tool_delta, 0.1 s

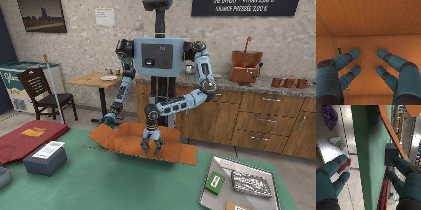R -334 579 873, -20 34 -92, -14 -94 -32, 72, tips 18 -45 131, 19 43 131, -19 45 131, -19 -45 131. L -23 566 681, 0 100 0, -96 0 27, 30, tips 19 23 131, 19 -23 131, -19 -23 131, -19 23 131. Base. Camera 1364, 1 41 91, 100 -2 0

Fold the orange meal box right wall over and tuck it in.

R536539481515510520503t500500500i500504500m500500500 L499499505500500500501t500501500i500499500m500499500r500500501 B500500500
